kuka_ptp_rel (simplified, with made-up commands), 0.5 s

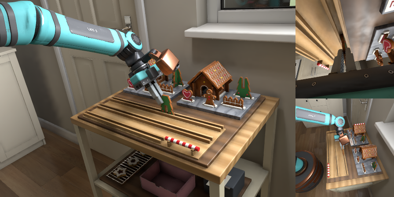R joints -21 8 106 -36 73 108, 701 116 75, 16 -53 -83, 96 29 0, 7. Camera 238 -586 482, 46 78 -42, 83 -55 -13

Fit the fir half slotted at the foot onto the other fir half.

PTP_REL {A1 0.94, A2 -1.18, A3 -2.96, A4 -0.21, A5 0.25, A6 -6.65}
GRIP(3.6)
